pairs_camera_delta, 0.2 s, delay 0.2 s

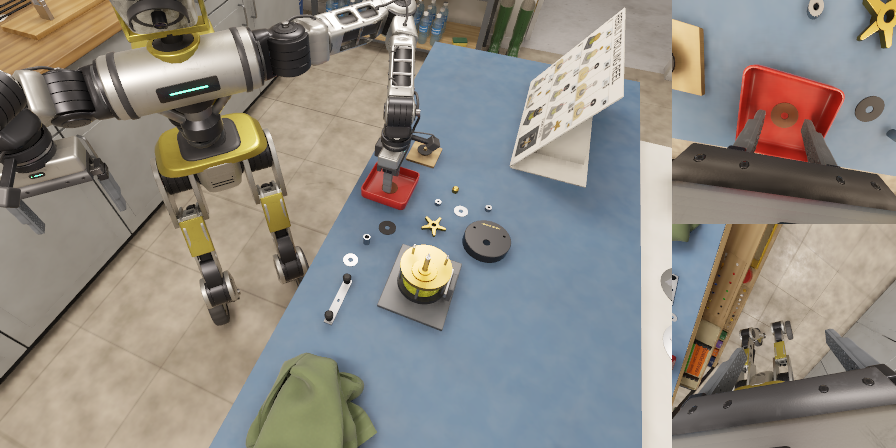R -398 -17 633, 2 61 79, -93 30 -21, 110. L 140 -113 1037, 2 61 79, -41 73 -55, 51. Base. Camera 793, -2 -61 -79

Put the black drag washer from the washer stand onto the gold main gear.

R: position x=+0 y=+0 z=+0 | L: position x=+37 y=-53 z=+5 rotation rx=+0.1 ry=-0.1 rz=+0.1 | base forward=+0 left=+0 turn_left=+0.0
